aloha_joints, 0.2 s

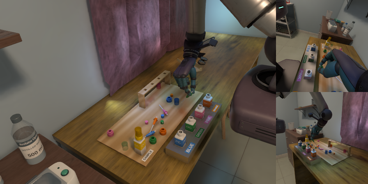R joints 3 51 -33 112 -122 -74 37, 345 -65 156, -32 10 -94, 29 96 0, 0, tips 15 37 125, 16 58 126, 7 44 66, -10 42 58, -22 41 53. Torso joints 761. Base. Camera 61 619 635, 53 -65 -54, -81 -58 -9
[0.058, 0.882, -0.583, 1.954, -2.121, -1.294, 0.649, 0.00, 0.015, 0.037, 0.125, 0.016, 0.058, 0.126, 0.007, 0.044, 0.066, -0.010, 0.042, 0.058, -0.022, 0.041, 0.053, 0.761, 0.000, 0.000, 0.000]

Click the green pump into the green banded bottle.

[-0.129, 0.903, -0.573, 1.820, -2.401, -1.532, 0.889, 0.00, 0.016, 0.045, 0.123, 0.017, 0.051, 0.123, 0.007, 0.044, 0.064, -0.010, 0.042, 0.059, -0.022, 0.041, 0.052, 0.761, 0.000, 0.000, 0.000]
